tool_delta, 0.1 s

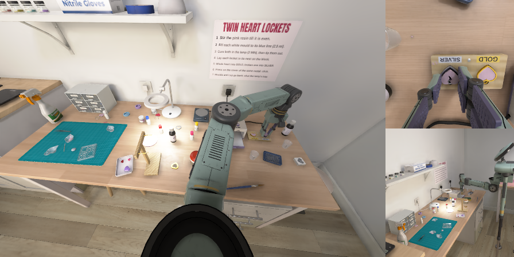R 424 540 510, 0 100 0, -99 0 11, 27. Base. Head 4 45. Camera 581, 0 71 71, 100 0 0

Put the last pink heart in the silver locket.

R501500503500500500497 B500500500
